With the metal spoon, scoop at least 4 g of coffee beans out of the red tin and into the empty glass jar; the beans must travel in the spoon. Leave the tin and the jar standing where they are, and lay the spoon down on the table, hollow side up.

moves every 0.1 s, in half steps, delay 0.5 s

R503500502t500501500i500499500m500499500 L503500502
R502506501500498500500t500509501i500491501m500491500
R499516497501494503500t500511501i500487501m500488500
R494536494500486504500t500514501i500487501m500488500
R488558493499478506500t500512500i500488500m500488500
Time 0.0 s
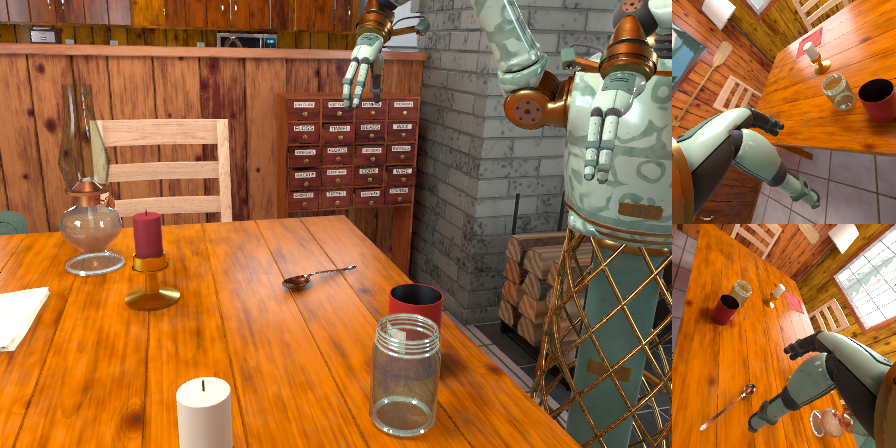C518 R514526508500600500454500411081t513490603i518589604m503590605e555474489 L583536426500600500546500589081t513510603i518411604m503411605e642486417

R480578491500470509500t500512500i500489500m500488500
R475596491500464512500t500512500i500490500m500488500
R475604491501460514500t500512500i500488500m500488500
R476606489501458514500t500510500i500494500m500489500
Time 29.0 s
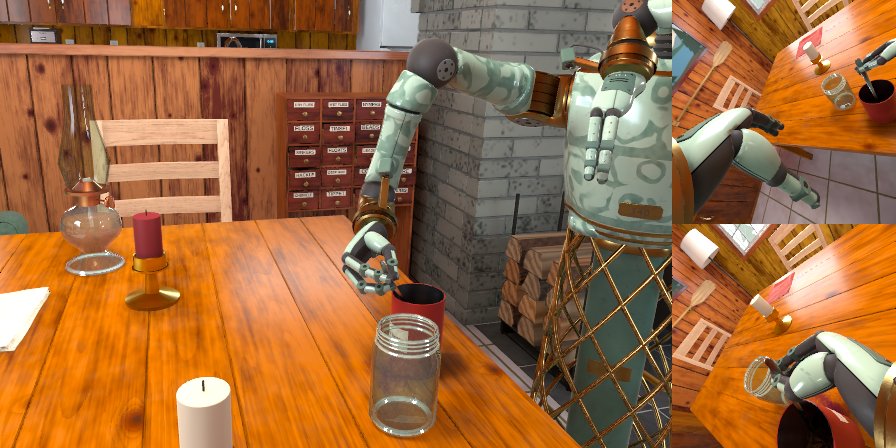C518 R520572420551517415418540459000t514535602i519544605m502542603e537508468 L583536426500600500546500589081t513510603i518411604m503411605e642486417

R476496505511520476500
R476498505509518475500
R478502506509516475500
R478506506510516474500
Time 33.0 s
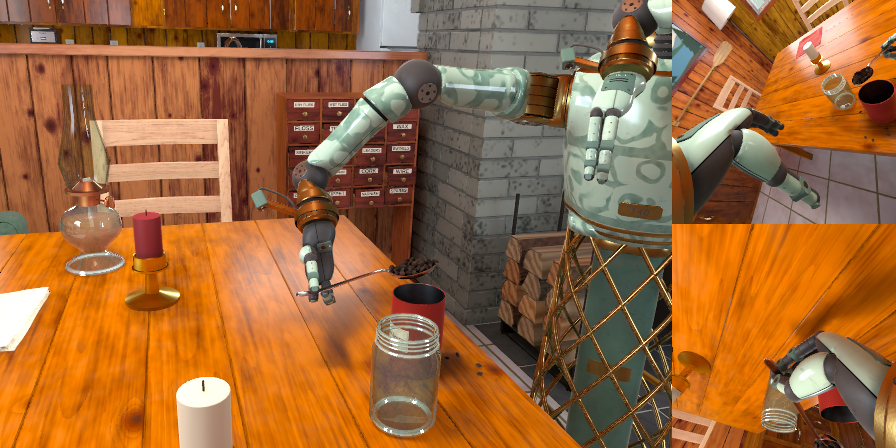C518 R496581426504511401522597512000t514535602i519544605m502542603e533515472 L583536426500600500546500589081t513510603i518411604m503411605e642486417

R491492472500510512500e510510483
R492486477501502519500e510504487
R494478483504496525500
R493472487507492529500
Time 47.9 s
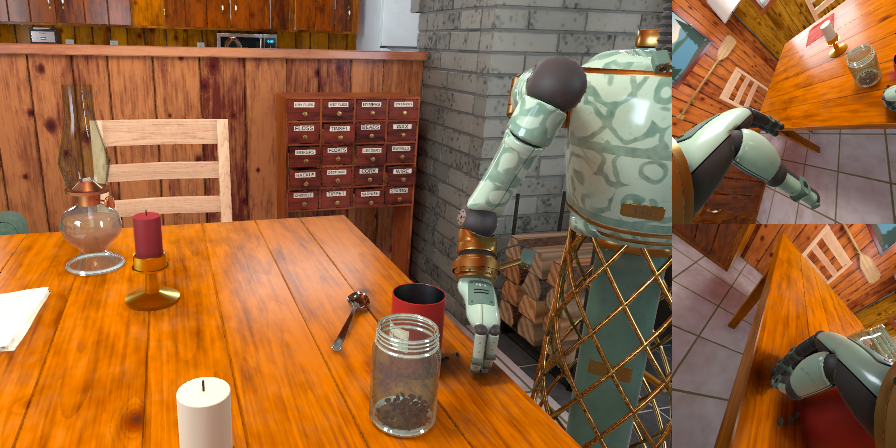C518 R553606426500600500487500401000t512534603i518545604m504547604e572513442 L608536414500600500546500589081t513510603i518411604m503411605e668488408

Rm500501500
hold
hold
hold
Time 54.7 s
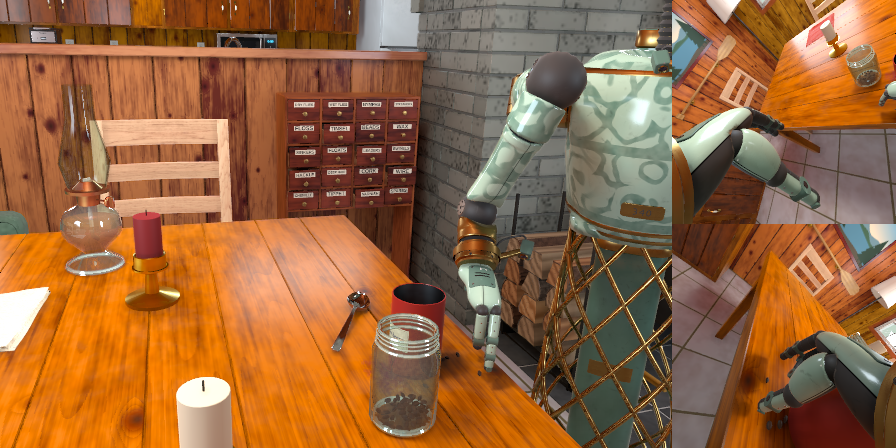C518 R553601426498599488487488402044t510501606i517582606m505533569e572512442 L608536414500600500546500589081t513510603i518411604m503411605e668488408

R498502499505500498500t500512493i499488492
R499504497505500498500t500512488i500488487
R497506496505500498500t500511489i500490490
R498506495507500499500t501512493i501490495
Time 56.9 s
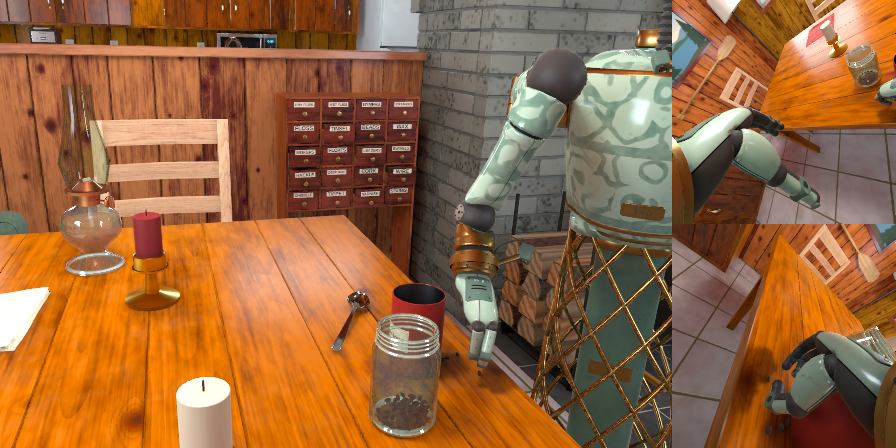C518 R552604424501600500486500401009t514523590i515553591m505536562e572511442 L608536414500600500546500589081t513510603i518411604m503411605e668488408

R502508501500498500500
hold
hold
hold
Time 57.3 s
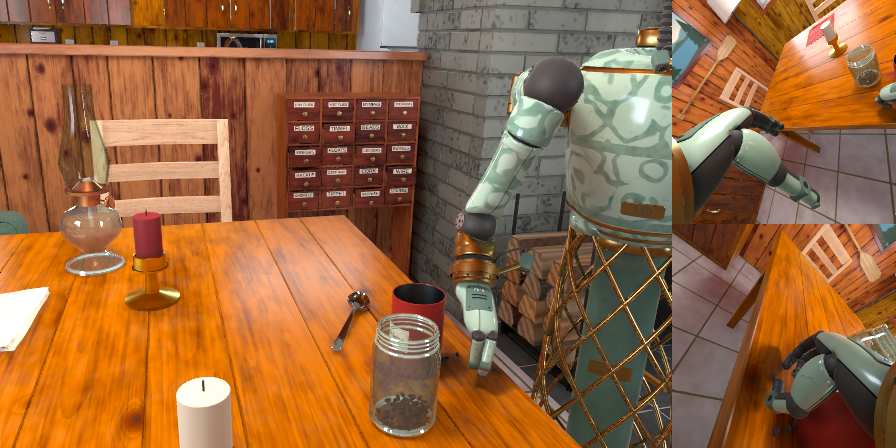C518 R552607423500600500486500401009t514524590i515554591m505536562e571514442 L608536414500600500546500589081t513510603i518411604m503411605e667488408

R501500503497500501500t500504500i500495500
R501502503492502502500
R500502504490502501500t500504500
R501502503493500501500i500496500
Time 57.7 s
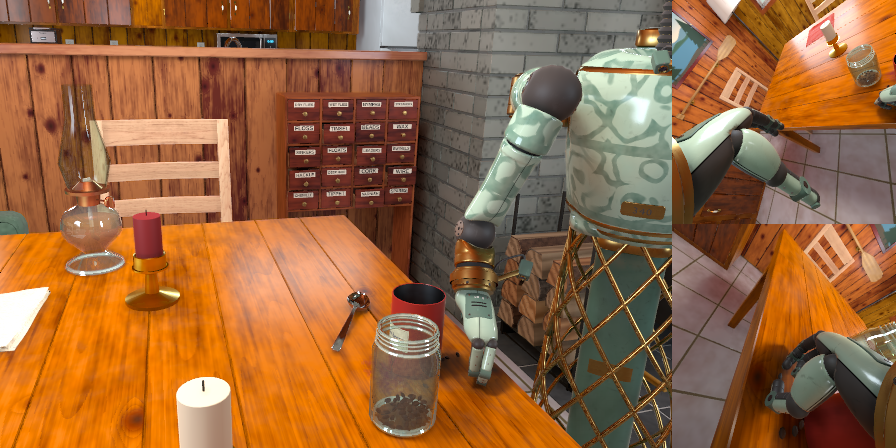C518 R552609423500600500487500401009t514524590i515554591m505536562e571516441 L608536414500600500546500589081t513510603i518411604m503411605e667488408

Rt500502500
hold
Rt500500499i500498499
R501500503t501502499i501496498m500500498
Rm500500497
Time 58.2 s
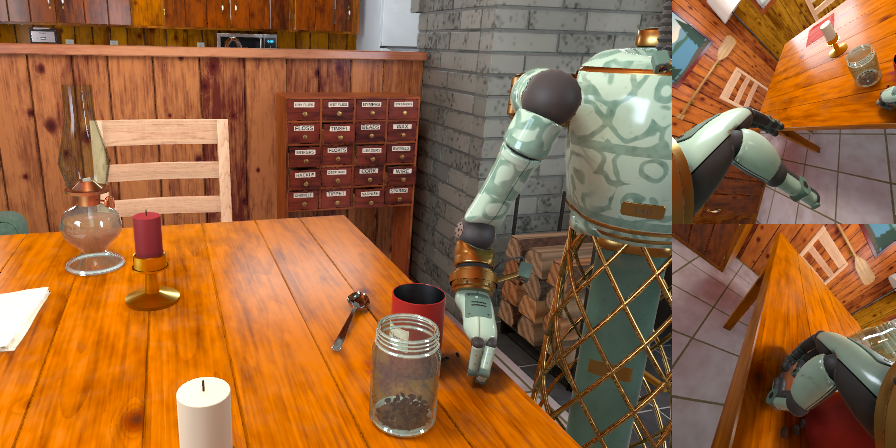C518 R552610423499600496486496401003t514527590i515550591m505536562e571517441 L608536414500600500546500589081t513510603i518411604m503411605e667488408

hold
Rt500500501i500502501m500500502
Ri500501501
Rt500503500i500498500m500501500
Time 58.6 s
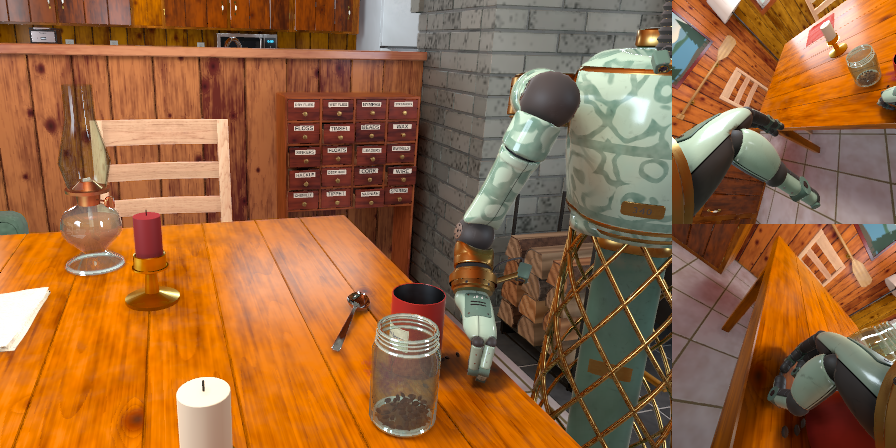C518 R552610423499600495486495401000t514529590i515547591m505536562e571518441 L608536414500600500546500589081t513510603i518411604m503411605e667488408

Rt500503499i500497499m500500497
Rt500503499i500497499
Rt499501501i499503501m500500502
Ri499504502m500500502
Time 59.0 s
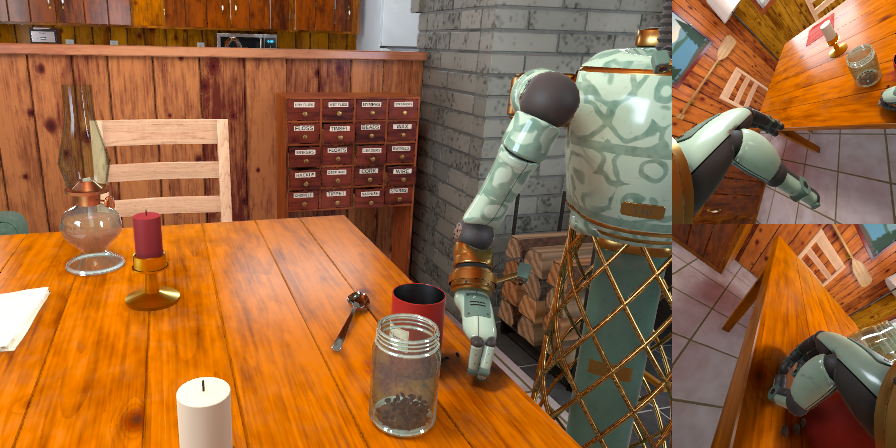C518 R552610423499600495486495401000t515530589i516545590m505536560e571518441 L608536414500600500546500589081t513510603i518411604m503411605e667488408

Ri499504502
Rm500500501
hold
hold
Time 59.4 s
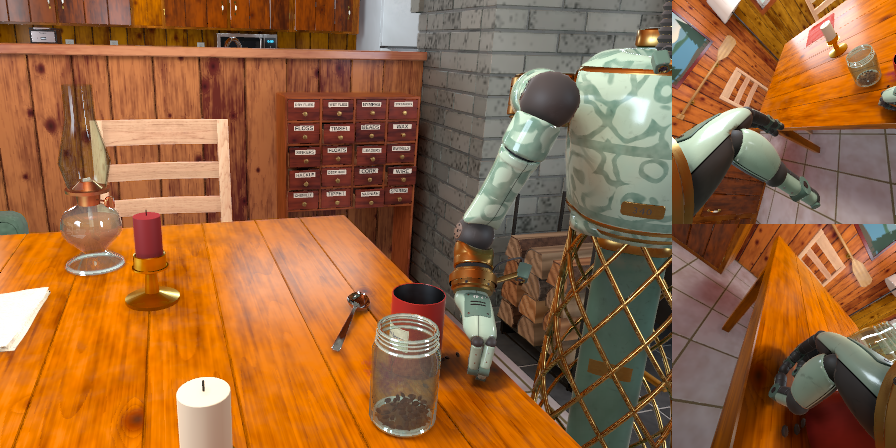C518 R552610423499600495486495401000t515532589i516544590m506536559e571518441 L608536414500600500546500589081t513510603i518411604m503411605e667488408

Rt501499500
hold
hold
hold
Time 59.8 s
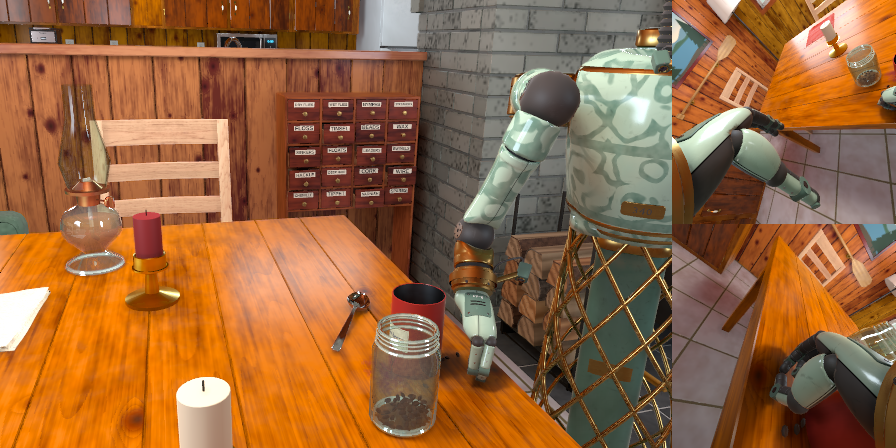C518 R552610423499600495486495401000t514533590i515547592m506536561e571518441 L608536414500600500546500589081t513510603i518411604m503411605e667488408

hold
hold
Ri500500501
hold
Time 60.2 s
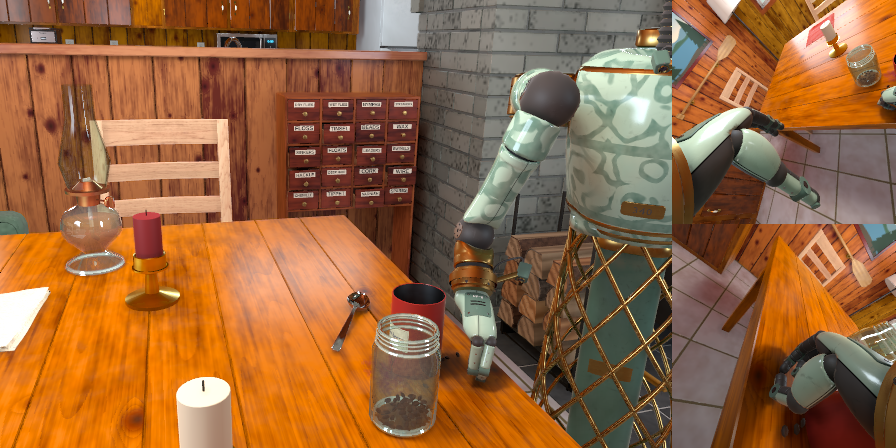C518 R552610423499600495486495401000t515532590i515547592m506536562e571518441 L608536414500600500546500589081t513510603i518411604m503411605e667488408

hold
hold
Ri500501500
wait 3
Rt499500500
hold
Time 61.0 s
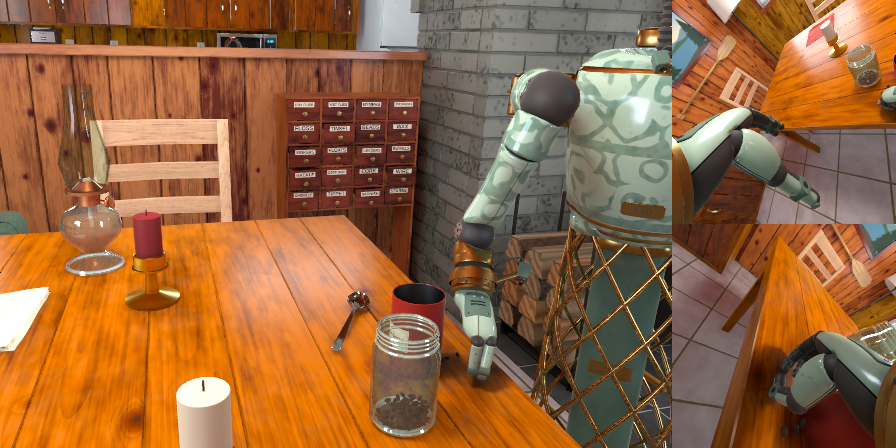C518 R552610423499600495486495401000t515532590i516547592m506536562e571518441 L608536414500600500546500589081t513510603i518411604m503411605e668488408

hold
Ri499500500
hold
hold
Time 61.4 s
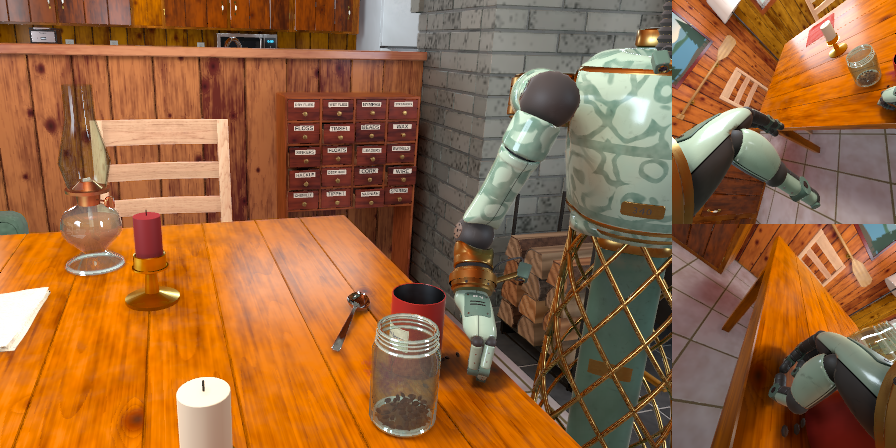C518 R552610423499600495486495401000t515532590i516547592m506536562e571518441 L608536414500600500546500589081t513510603i518411604m503411605e668488408

hold
hold
hold
hold
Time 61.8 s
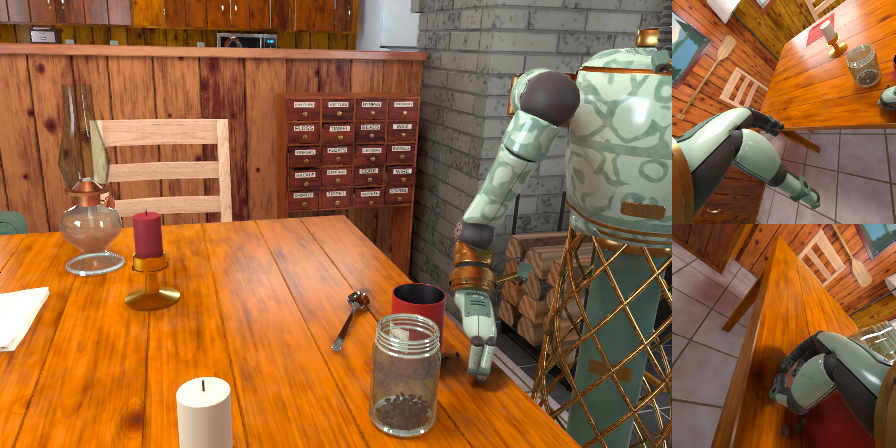C518 R552610423499600495486495401000t514532590i515547592m506536562e571518441 L608536414500600500546500589081t513510603i518411604m503411605e668488408

hold
Rt500500501
hold
Ri500499501
hold
hold
Rt501500500i500500499
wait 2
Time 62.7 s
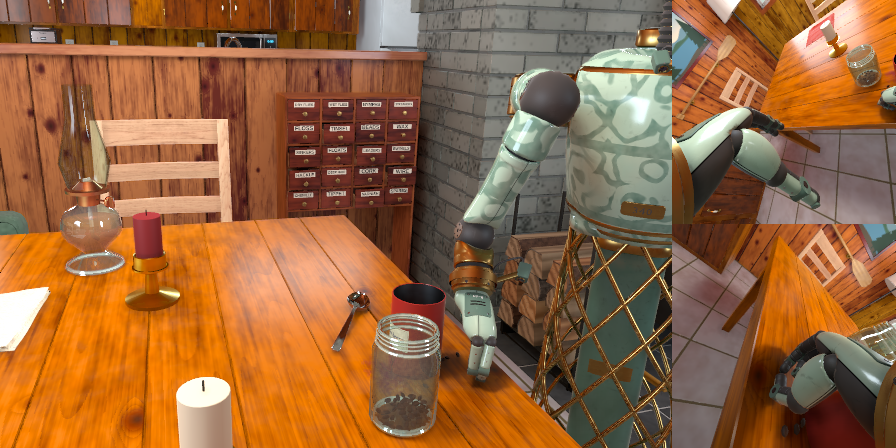C518 R552610423499600495486495401000t514532591i515547592m506536562e571518441 L608536414500600500546500589081t513510603i518411604m503411605e668488408

hold
hold
hold
hold
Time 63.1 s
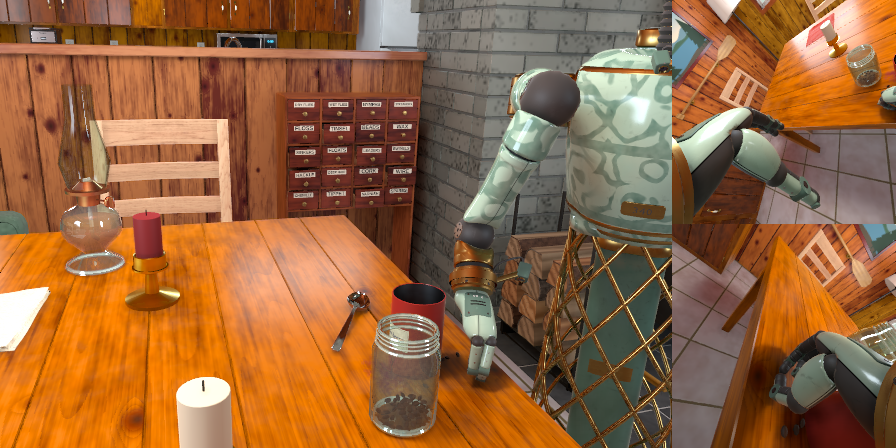C518 R552610423499600495486495401000t515532591i515547592m506536562e571518441 L608536414500600500546500589081t513510603i518411604m503411605e667488408

hold
hold
Rt500499500
hold
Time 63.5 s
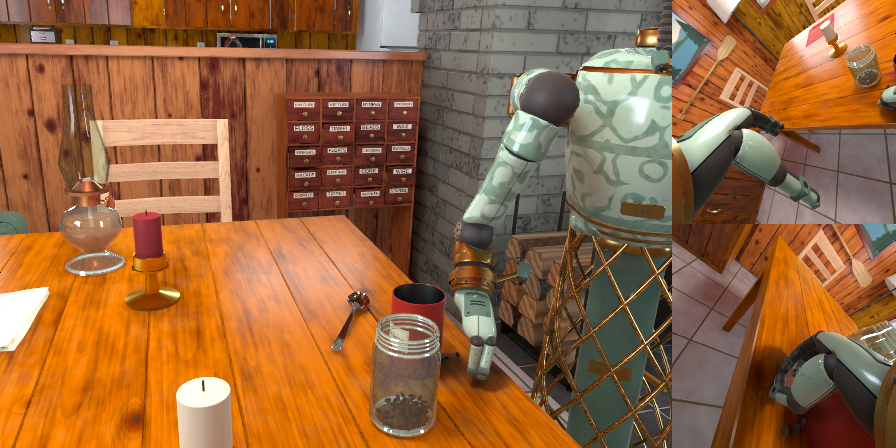C518 R552610423499600495486495401000t515532591i516547591m506536562e571518441 L608536414500600500546500589081t513510603i518411604m503411605e667488408

hold
hold
hold
hold
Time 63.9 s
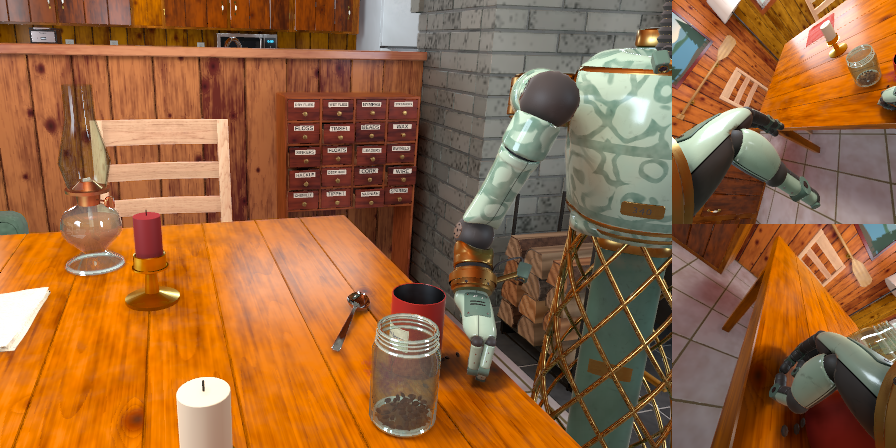C518 R552610423499600495486495401000t515532591i516547591m506536562e571518441 L608536414500600500546500589081t513510603i518411604m503411605e667488408

hold
hold
hold
hold
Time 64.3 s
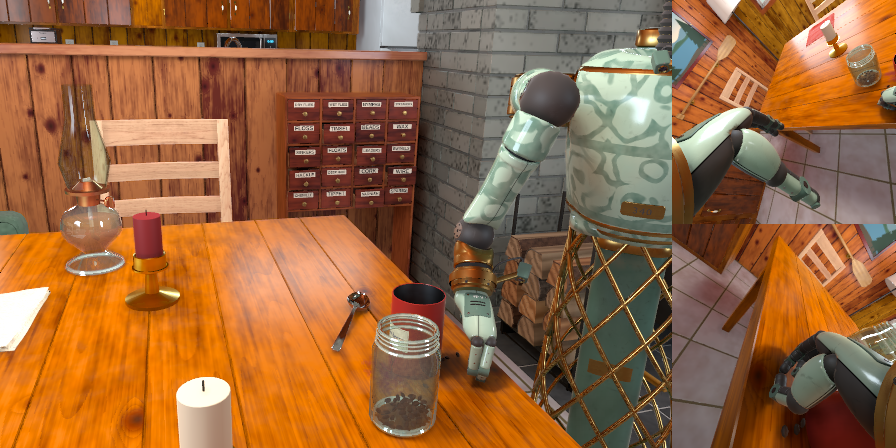C518 R552610423499600495486495401000t515532590i516547591m506536562e571518441 L608536414500600500546500589081t513510603i518411604m503411605e668488408

hold
hold
hold
hold
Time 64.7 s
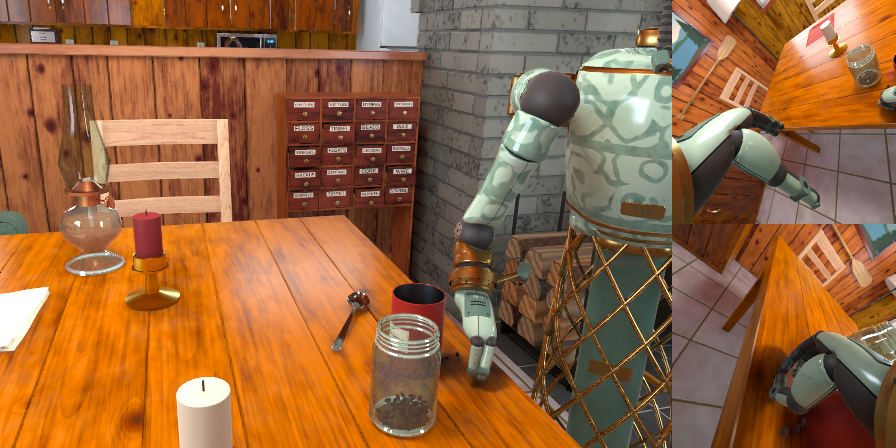C518 R552610423499600495486495401000t515532590i516547591m506536562e571518441 L608536414500600500546500589081t513510603i518411604m503411605e668488408

hold
R502490501t500493501i499507500
R502476501t499482501i498515500
R501454503t497478501i497522500
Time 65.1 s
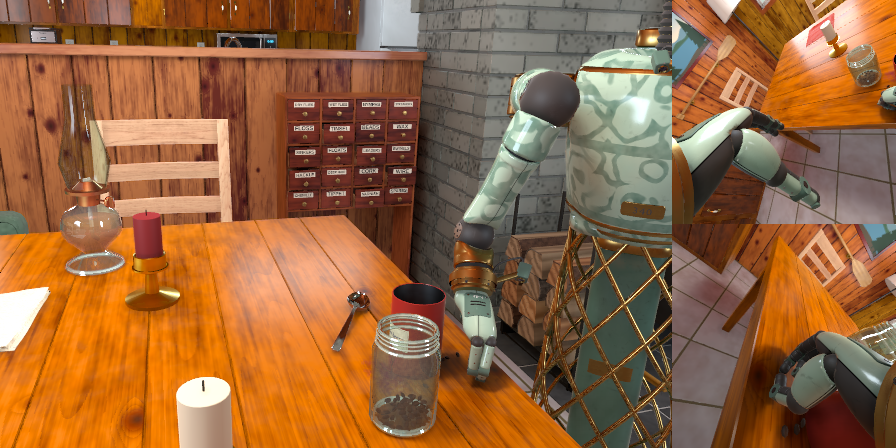C518 R552610423499600495486495401000t515532590i516547591m506536562e571518441 L608536414500600500546500589081t513510603i518411604m503411605e667488408

R501436503t498478506i498520506
R503422504503500499500e510424519
R503414504505500498500i500508505e498406536
R503408504e499404547
R503410504503500499500e508412552
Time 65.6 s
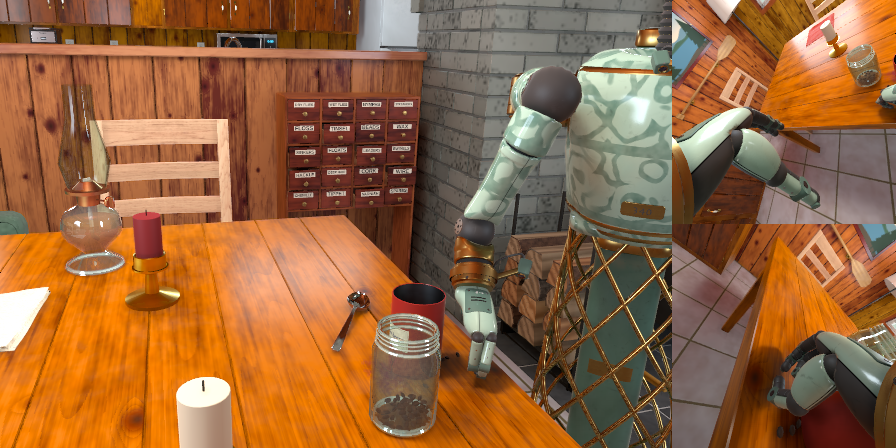C518 R552607423499600495486495401007t515525591i515553591m506536562e571515441 L608536414500600500546500589081t513510603i518411604m503411605e667488408

R502422505504500497500
R503436504503500499500
R501456503503500499500
R501474503
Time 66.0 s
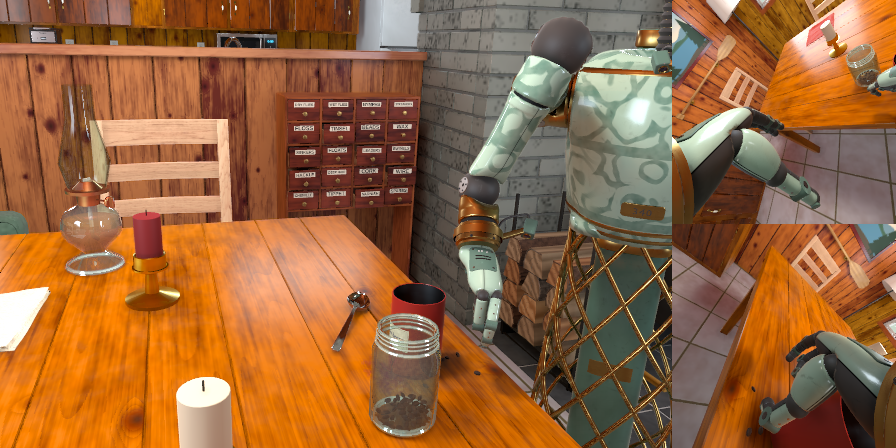C518 R552591423499600497486497401038t513504597i513574597m506536562e573498446 L608536414500600500546500589081t513510603i518411604m503411605e668488408

R500488500
hold
hold
hold
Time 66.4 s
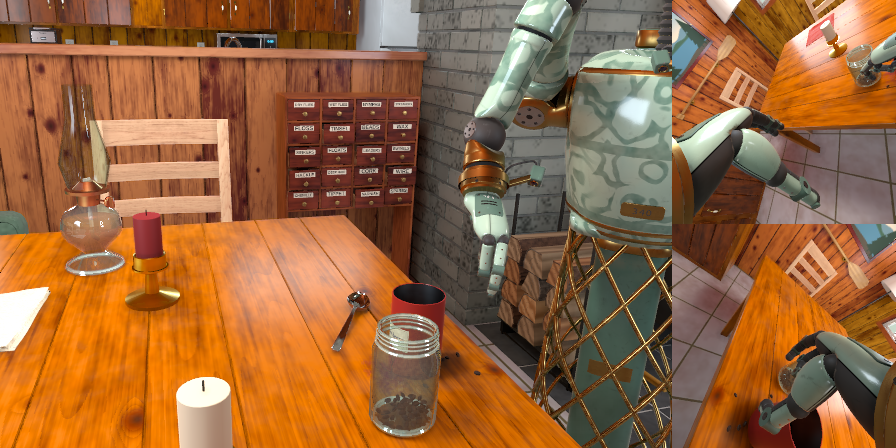C518 R552573424500600499486499401040t513503597i513576598m506536562e576482457 L608536414500600500546500589081t513510603i518411604m503411605e668488408

R503500504
hold
hold
hold
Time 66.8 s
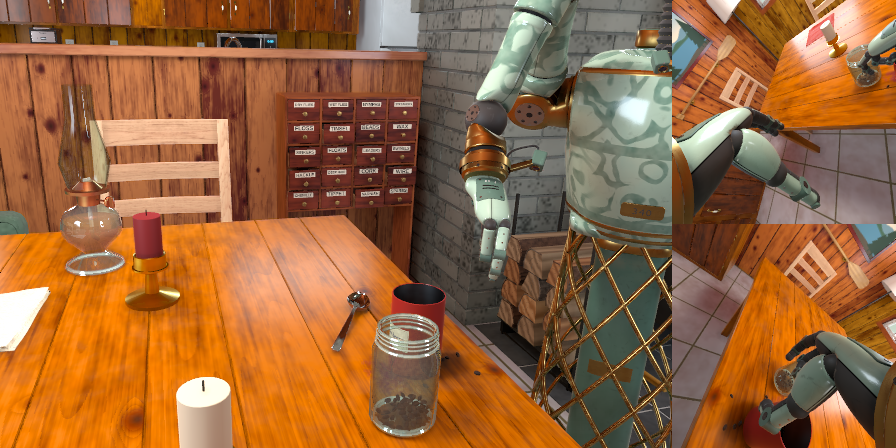C518 R552570424500600500486500401040t513503597i513576598m506536562e576479461 L608536414500600500546500589081t513510603i518411604m503411605e668488408

hold
hold
hold
hold
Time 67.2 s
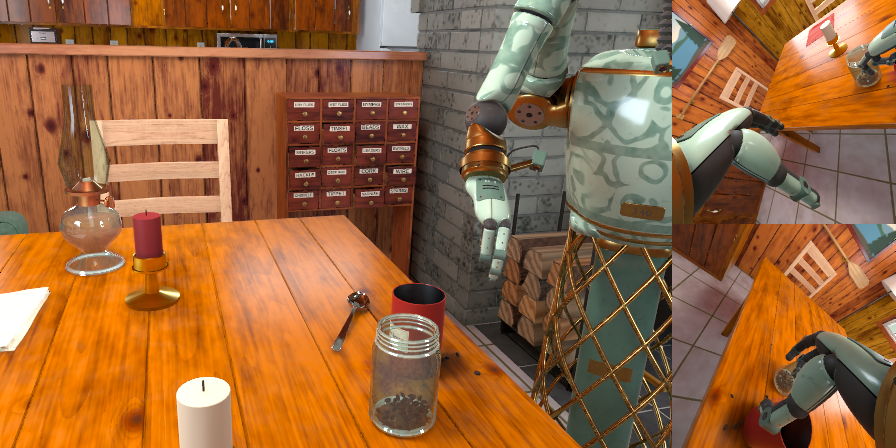C518 R552570424500600500486500401040t513503597i513576598m506536562e576479461 L608536414500600500546500589081t513510603i518411604m503411605e668488408

hold
hold
hold
hold
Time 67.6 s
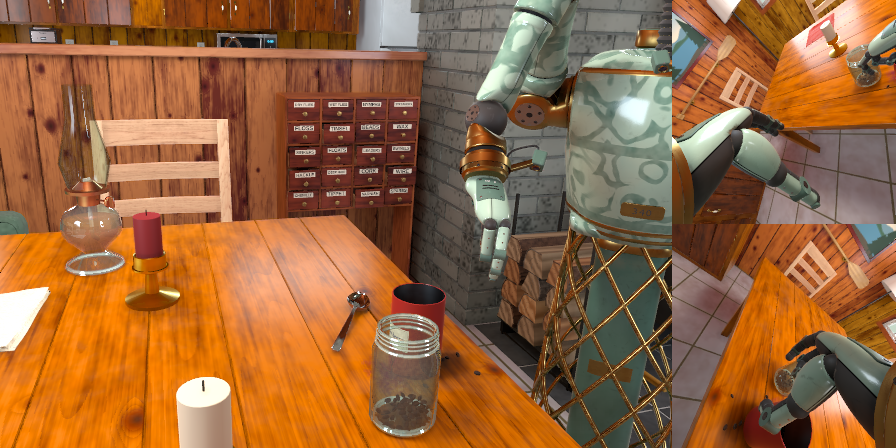C518 R552570424500600500486500401040t513503597i513576598m506536562e576479461 L608536414500600500546500589081t513510603i518411604m503411605e668488408

done
